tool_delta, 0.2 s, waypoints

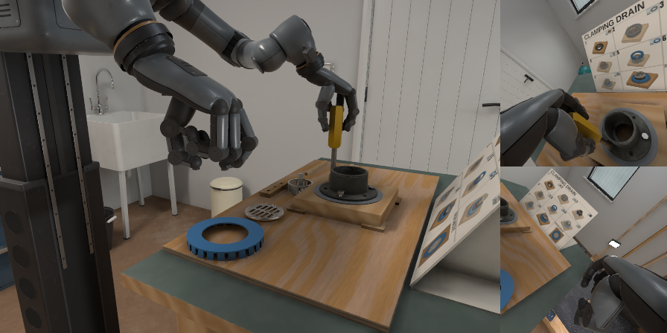R -48 114 389, 0 100 0, 96 -1 -27, 9, tips 17 29 107, 25 64 109, 6 44 75, -13 40 67. L 199 125 799, 1 100 -2, -97 1 -25, 33, tips 16 -22 123, 26 -71 124, 6 -71 124, -13 -40 66. Base. Camera 319, 0 27 96, 100 0 0

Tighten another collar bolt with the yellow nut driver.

R500500500500500500501t500500500i500500500m500500500r500500500 L501500500501499474499t500499500i500501500m500500500r500500500 B500500500
